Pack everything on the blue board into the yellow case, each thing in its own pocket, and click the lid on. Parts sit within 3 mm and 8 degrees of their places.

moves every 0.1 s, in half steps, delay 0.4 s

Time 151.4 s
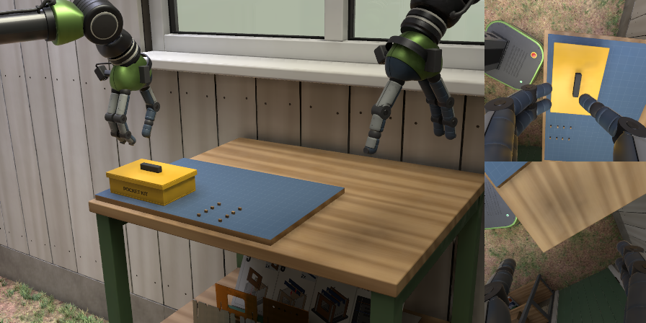C518 R561561466500600500587500549126t500425646i512574647m488574647e508474432 L446573531500600500557500582035t500527646i512475647m488475647e363511471

hold
hold
hold
hold
hold
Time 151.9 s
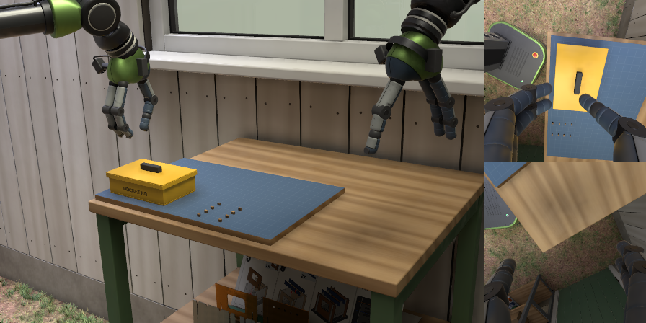C518 R561561466500600500587500549126t500425646i512574647m488574647e508474432 L445570530499600500557501582035t500527646i512475647m488475647e362510470

hold
hold
hold
hold
hold
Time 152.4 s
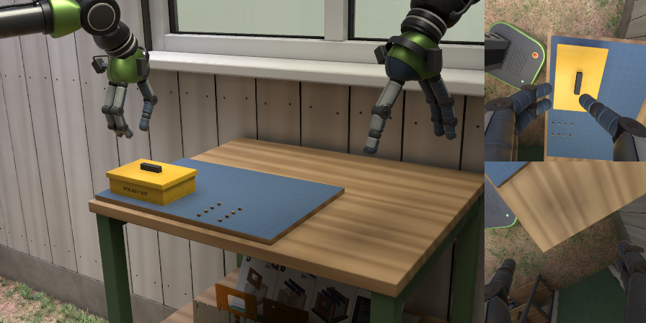C518 R561561466500600500587500549126t500425646i512574647m488574647e508474432 L445570530499600500557501582035t500527646i512475647m488475647e362510470

done
